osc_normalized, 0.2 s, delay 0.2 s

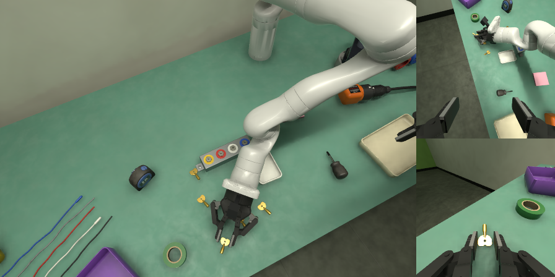R 746 -145 22, 86 9 -50, 11 -99 0, 28. L 507 109 309, 23 -33 -92, -81 -58 0, 85. Camera 814 -117 728, -38 -26 -89, -47 88 -6

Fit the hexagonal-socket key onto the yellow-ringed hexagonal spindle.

[0.000, 0.000, 0.000, 0.000, 0.000, 0.000, 0.45, 0.000, 0.000, 0.000, 0.000, 0.000, 0.000, -1.00]
